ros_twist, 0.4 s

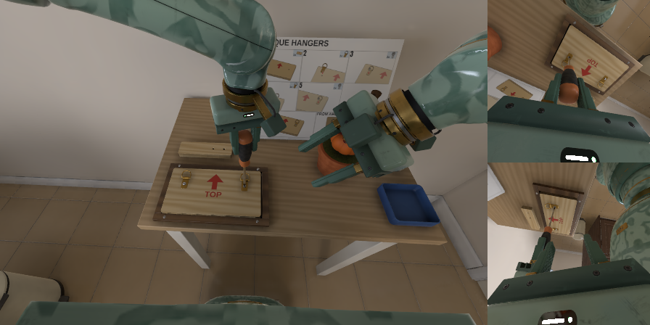R 346 -113 235, 5 59 -80, -93 -27 -25, 56. L 422 6 191, 2 0 -100, -28 96 0, 29. Base. Head 1 54. Camera 139 2 516, 59 1 -80, 2 -100 0

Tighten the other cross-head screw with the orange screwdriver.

right_twist: {linear: {x: 0.000, y: 0.000, z: 0.000}, angular: {x: 0.00, y: 0.00, z: 0.00}}
right_gripper: {position: 0.056}
left_twist: {linear: {x: 0.002, y: -0.004, z: 0.000}, angular: {x: 0.01, y: 0.01, z: -2.13}}
left_gripper: {position: 0.000}
cmd_vel: {linear: {x: 0.000, y: 0.000}, angular: {z: 0.000}}
head: {pan: 0.00, tilt: 0.00}
